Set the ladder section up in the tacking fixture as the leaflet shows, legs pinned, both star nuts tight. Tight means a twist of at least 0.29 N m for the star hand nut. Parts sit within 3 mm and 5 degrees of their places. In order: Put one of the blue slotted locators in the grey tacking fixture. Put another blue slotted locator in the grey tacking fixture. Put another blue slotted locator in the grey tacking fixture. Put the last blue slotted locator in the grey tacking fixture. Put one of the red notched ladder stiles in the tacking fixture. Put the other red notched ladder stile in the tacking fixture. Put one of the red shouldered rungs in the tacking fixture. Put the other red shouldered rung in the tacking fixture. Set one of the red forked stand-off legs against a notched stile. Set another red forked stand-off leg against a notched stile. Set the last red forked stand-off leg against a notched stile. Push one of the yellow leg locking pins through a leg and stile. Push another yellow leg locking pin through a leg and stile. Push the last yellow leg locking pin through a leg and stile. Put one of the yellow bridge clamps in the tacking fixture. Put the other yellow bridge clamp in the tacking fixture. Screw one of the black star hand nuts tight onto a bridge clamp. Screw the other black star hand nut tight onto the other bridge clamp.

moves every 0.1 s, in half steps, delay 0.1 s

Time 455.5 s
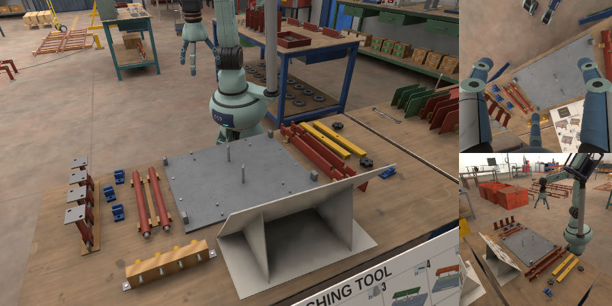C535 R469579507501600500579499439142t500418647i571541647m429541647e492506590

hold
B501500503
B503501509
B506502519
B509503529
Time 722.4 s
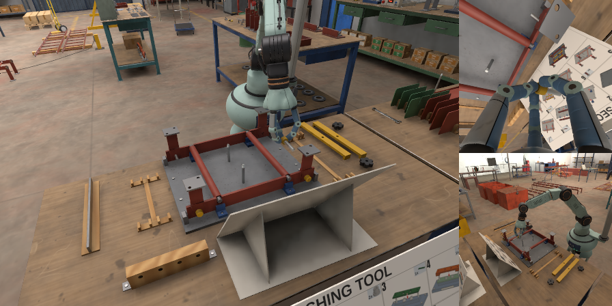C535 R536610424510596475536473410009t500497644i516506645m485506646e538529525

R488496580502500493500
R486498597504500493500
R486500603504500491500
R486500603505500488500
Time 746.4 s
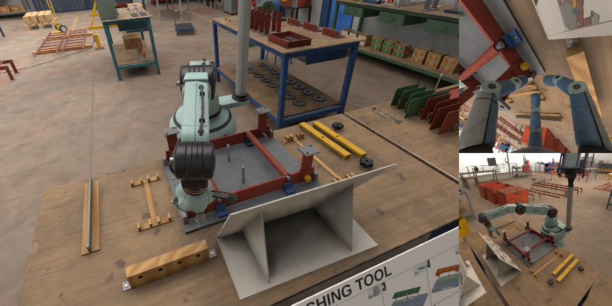C535 R472637378488593535436519426031t500476646i521512647m480512646e475572443

hold
hold
R503478505498502501500t500488500i510506500m489506500
R507452513t500476500i521512500m479512500
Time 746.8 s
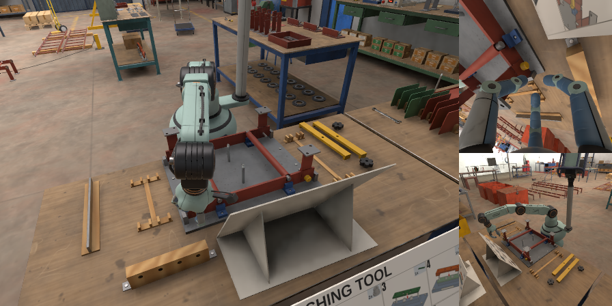C535 R472637378488593535436519426032t500476646i521512647m480512646e475573443

R520438520498504501500t500475500i522513500m478512500
R534438520498504501500t500484500
R552444517498504499500
R571452516496504499500
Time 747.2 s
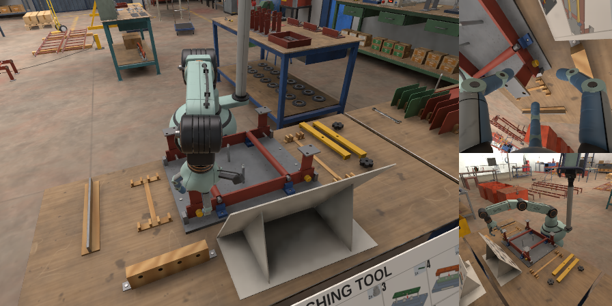C535 R478623382488594533434517427081t500451647i542524647m458524646e477562447

R588464514494506502500m499501500
R601476513496508499500
R606488509496508499500
R607494507494508500500
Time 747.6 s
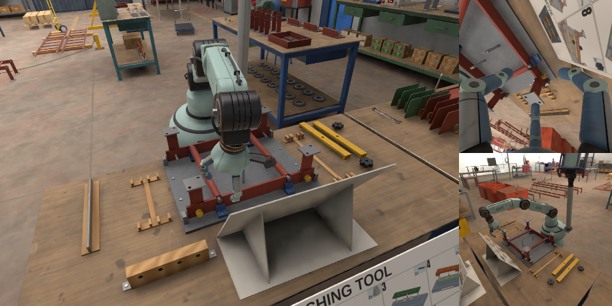C535 R501616385490595530430514430084t500450647i543525647m457525646e488558451

R607498507493508498500
R606500509493508498500
R605502515493508498500
R604500524493508498500
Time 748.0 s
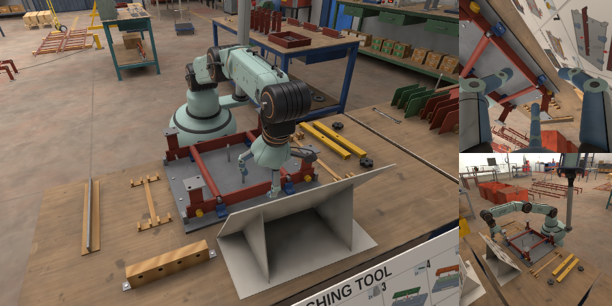C535 R522616386492596526426511434084t500450647i543525647m457525646e496562452

R599500536491510498500
R593500548491510498500
R587498562493510498500
R577500573493508498500
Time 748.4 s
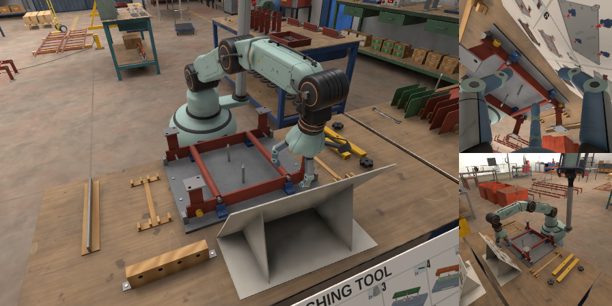C535 R544616395494598521422508439084t500450647i543525647m457525646e506557458

R565500582491508498500
R557498588491510498500
R548498595493510496500
R543498598493510496500
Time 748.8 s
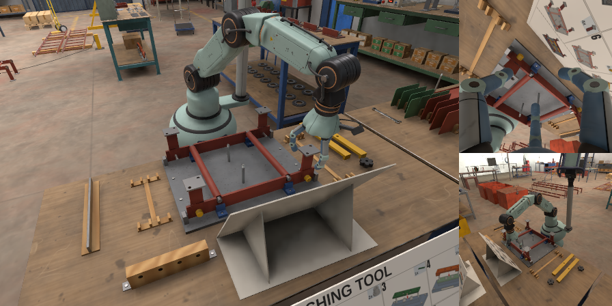C535 R559616416497599514417505445084t500450647i543525647m457525646e509538475

R539498601493510498500
R539500599495508497500
R539502599495508497500
R538504597495508497500
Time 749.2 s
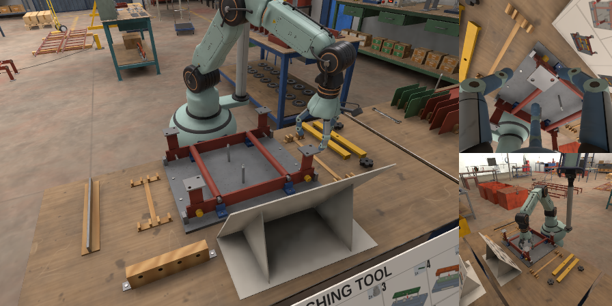C535 R567616436499600510414504450084t500450647i543525647m457525646e508529486

R538512596495508497500
R534524588495508497500
R529538577497506497500
R525548564498504499500
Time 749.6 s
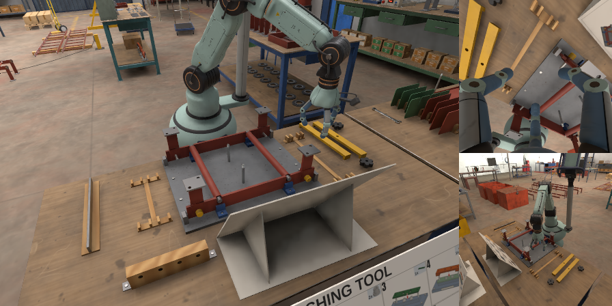C535 R575620456501600505411503455084t500450647i543525647m457525646e508523496

R522562552498504499500
R518572543497506497500
R512580530497506497500
R508586521
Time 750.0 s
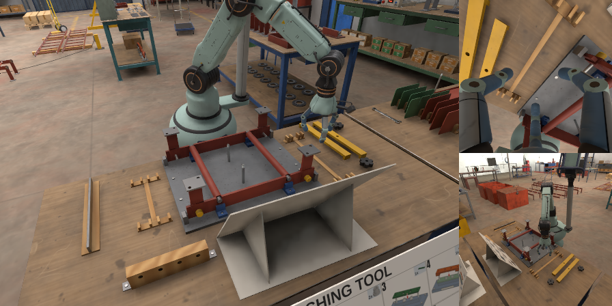C535 R580635467502600503409503459084t500450647i543525647m457525646e513524499

R504572509499502498500
R501552504499502498500
R499526502
hold
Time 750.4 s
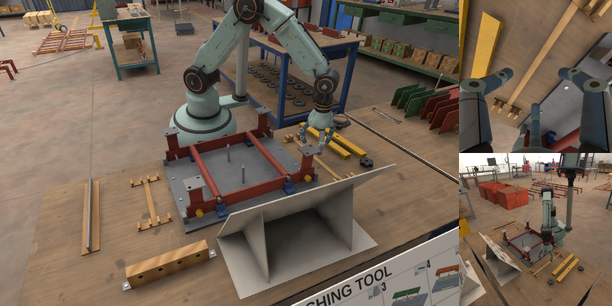C535 R581649469503600502408503460084t500450647i543525647m457525646e519529497

R500500500
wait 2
B499503500
B496509500
B494515500
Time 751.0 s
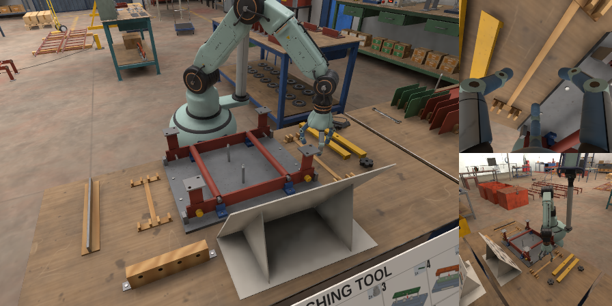C535 R581649469503600502408504460084t500450647i543525647m457525646e520530497

B492520500
B490525500
B488529500
B487532500
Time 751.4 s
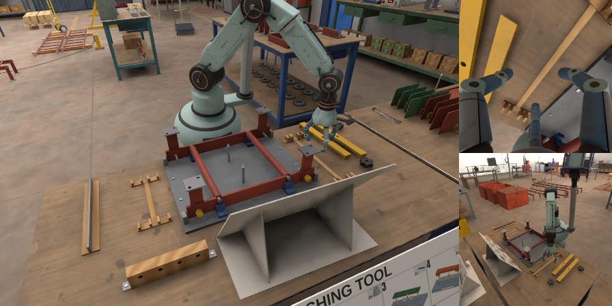C535 R587649475503600502408504460084t500450647i543525647m457525646e526530503

B486534499
B486534499
B486534500
B486533500
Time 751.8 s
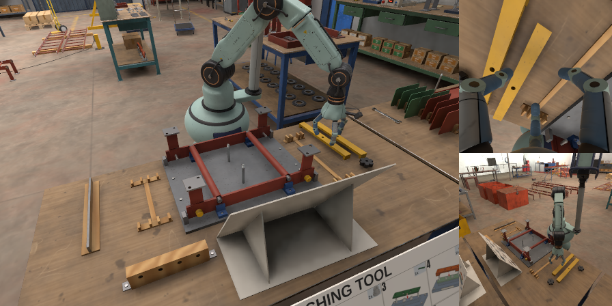C535 R599649486503600502408503460084t500450647i543525647m457525646e538530514

B487531500
B489527500
B491523500
B493518500
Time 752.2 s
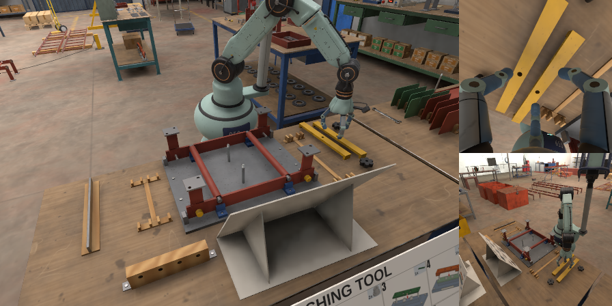C535 R610649497503600502408503460084t500450647i543525647m457525646e549530524

B495512500
B497506500
hold
hold
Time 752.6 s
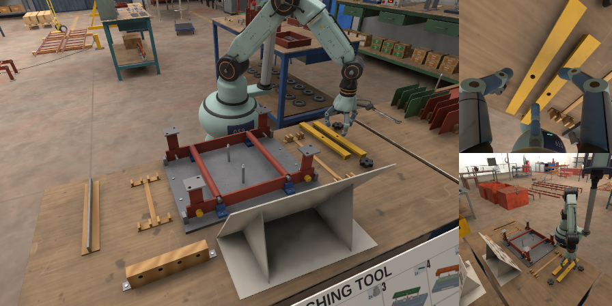C535 R615649501503600502408503460084t500450647i543525647m457525646e553530529

hold
hold
hold
R501506502
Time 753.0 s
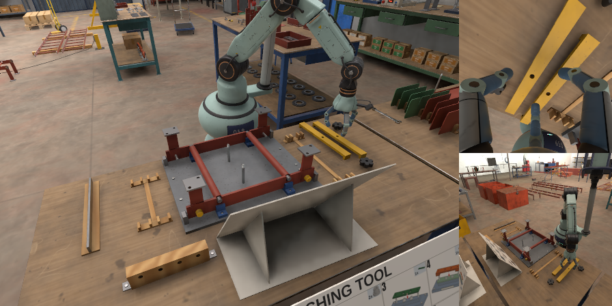C535 R614649501503600502408503460084t500450647i543525647m457525646e553530528

R503514503
R503520503
R501520502
R501512502
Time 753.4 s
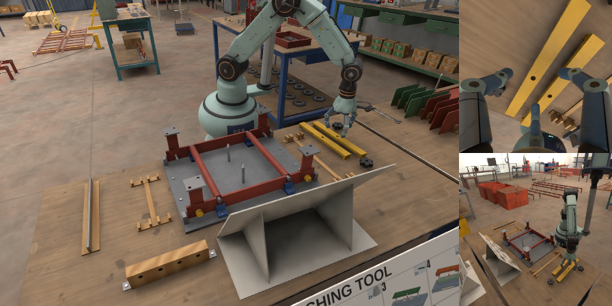C535 R615652501503600502408503460084t500450647i543525647m457525646e554531528

hold
R500500500
hold
R498502501t500505500i496498500m504498500
R493518504
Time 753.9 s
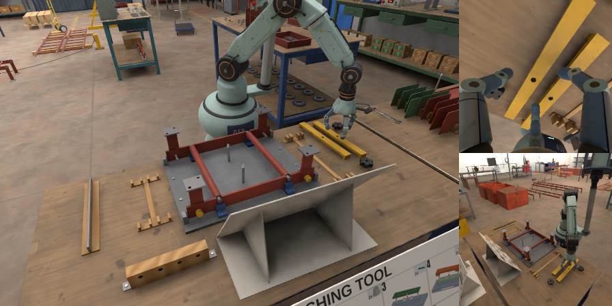C535 R615654501503600502408503460084t500450647i543525647m457525646e555531528

R487536507499498498500t500505500i496498500m504498500
R491542506t500501500i499500500m501500500
R497540503t500507499i491495499m509495499
R500526500t500502500i497498500m503498500
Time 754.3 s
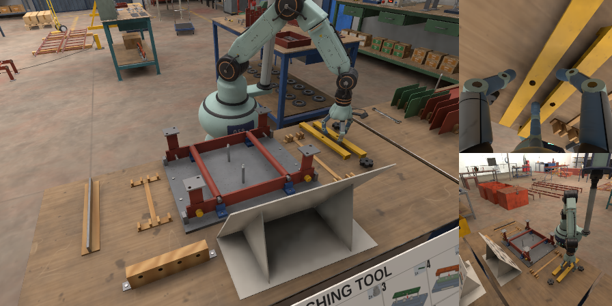C535 R613661503504600502409504460075t500455647i540523647m460523646e557533527

Rt500508499i491494499m509494499
Rt500498500i502501500m498501500
Ri502501500
hold
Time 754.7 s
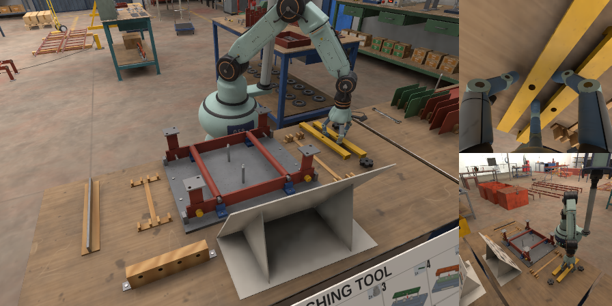C535 R613663503504600502409504460063t500460646i534520646m466520646e558535526

Rt500510501i491495501m509495501
Rt500508504i494496503m506496503
Rt500516500i488493499m511493499
Rt500518497i487492497m513493497
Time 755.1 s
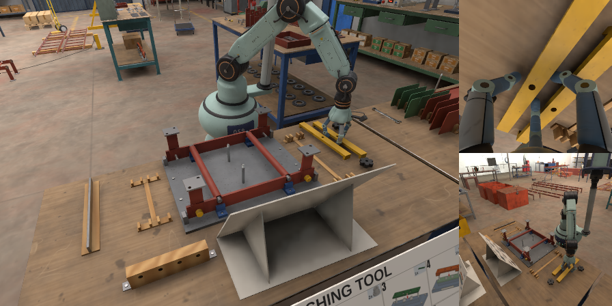C535 R613663503504600502409504460054t500465649i531518648m469518648e558535526

Rt500521495i485492496m514492496
Rt500519495i486491494m513493496
Ri487489493m512491495
Ri490488494m510489495
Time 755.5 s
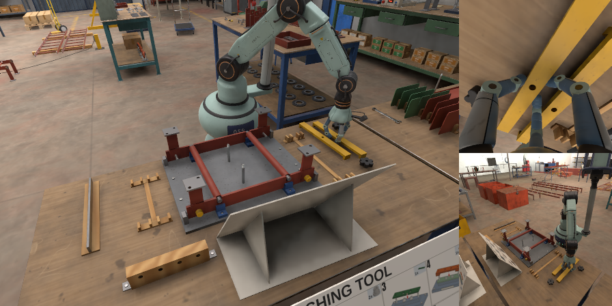C535 R613663503504600502409504460034t500475648i519516646m480516646e558535526

Rt500516495i493488496m507488496
Ri495489497m504489497
Ri497489497m503490497
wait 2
R500488500
